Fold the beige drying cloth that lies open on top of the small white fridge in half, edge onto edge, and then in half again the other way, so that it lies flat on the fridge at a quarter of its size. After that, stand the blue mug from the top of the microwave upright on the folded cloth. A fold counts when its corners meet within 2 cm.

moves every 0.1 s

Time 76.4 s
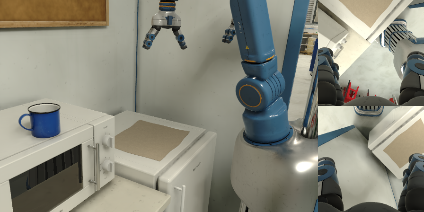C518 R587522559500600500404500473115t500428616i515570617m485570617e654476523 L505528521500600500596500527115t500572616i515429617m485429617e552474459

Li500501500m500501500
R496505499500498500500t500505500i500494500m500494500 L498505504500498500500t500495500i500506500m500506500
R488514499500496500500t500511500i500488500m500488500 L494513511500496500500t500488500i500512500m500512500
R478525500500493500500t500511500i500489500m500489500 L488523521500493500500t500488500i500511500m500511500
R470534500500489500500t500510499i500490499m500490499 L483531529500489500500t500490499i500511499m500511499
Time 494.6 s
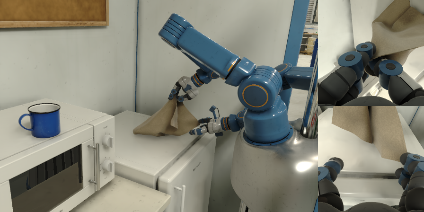C518 R550623553419537546549500587090t500443616i515556618m485555618e644563571 L521591566430568521565573479000t500504616i521499616m484490620e514516504

hold
hold
hold
hold
Rt500501500m500499500 L499500499
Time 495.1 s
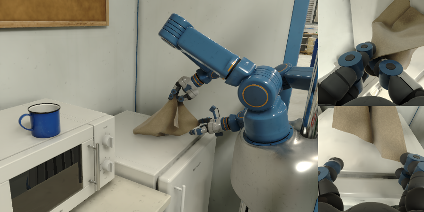C518 R550623553419537546549500587090t500443616i515556618m485555618e644563571 L521591566430568521565573479000t500504616i521499616m484490620e514516504

Rt500505500i500495500m500494500 L497499499
Ri500490500m500490500 L494498498
Rt500505500m500496500 L492498498
R500498500500499499500t500505500i500496500m500496500 L489498497
R499497500499497498500t500505500i500497500m500496500 L487498496e495498489
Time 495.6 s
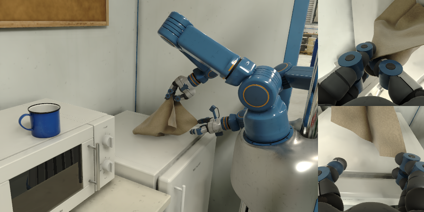C518 R550622553419538544548500588077t500449616i515548618m485549618e644562571 L516591564430568521565573479000t500504616i521499616m484490620e513514501

R497494500499494497500t500502500i500499500m500499500 L486498496e495498489
R496492501499492496500t500507500i500494500m500494500 L486497496e496497489
R495491502499490495500t500502500i500499500m500499500 L486497496
R495490502498489495500t500508499i500495499m500494499 L486498496
R495490502498489495500t500499500i500501500m500501500 L486498495
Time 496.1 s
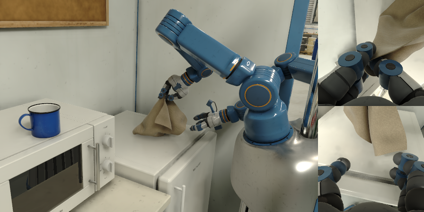C518 R547619554416545531534498594068t500454616i515544618m485545617e646551572 L509590562430568521565573479000t500504616i521499616m484490620e511513495

R494490502498489494500m500501500 L486498493
R494490502498489494500i500502500 L486498491
R494490501499489494500 L486498489
R495490502499490494500 L486498487
R495490502498490494500 L487497487e498494483
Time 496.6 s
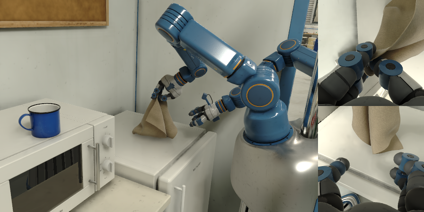C518 R544613555418556511512498599070t500453616i515545618m485545617e646536571 L501589556430568521565573479000t500504616i521499616m484490620e511509488

R495491502498490495500 L489498487
R495491501499490496500 L490498489
R497493501499493497500 L493499492
R498496500499496498500 L496499495
R499498501
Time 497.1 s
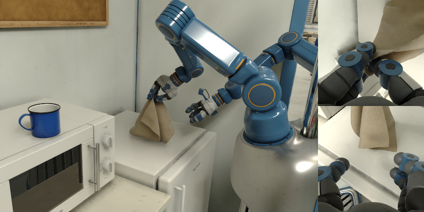C518 R542609556421561499499500600070t500453616i515546617m485545617e644528568 L497588552430568521565573479000t500504616i521499616m484490620e511506482

R500499500500500499500
L500500499
hold
hold
hold
